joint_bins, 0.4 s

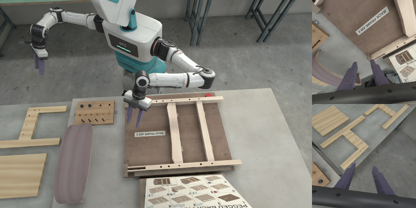R joints 93 76 -71 114 -106 93 55, 495 -418 1057, 47 -17 -86, -34 -94 0, 54. L joints 120 65 -100 120 -96 83 -121, 489 290 1063, 49 3 -87, -7 100 0, 43. Torso joints 344. Base. Camera 731 573 1911, -41 -25 -88, -51 86 0

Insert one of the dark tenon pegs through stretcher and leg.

128 128 128 128 128 128 128 108 122 73 129 101 141 121 133 47 128 128 128 128
